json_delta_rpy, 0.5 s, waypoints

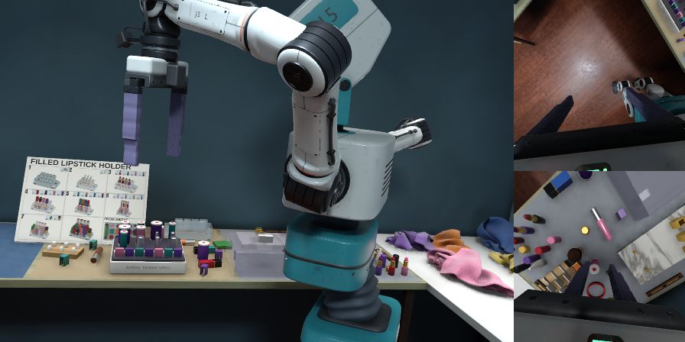R 162 -600 877, 0 1 -100, 97 -23 0, 45. L 306 398 1242, 0 0 -100, 0 -100 0, 128. Base. Camera -162 1159 1390, 33 -93 -18, -93 -35 9

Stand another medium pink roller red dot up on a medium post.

{"right": {"position": {"x": -16.5, "y": -12.0, "z": -4.7}, "rotation": {"roll": -0.5, "pitch": -0.2, "yaw": 0.5}}, "left": {"position": {"x": 0.1, "y": 0.1, "z": 0.0}}}
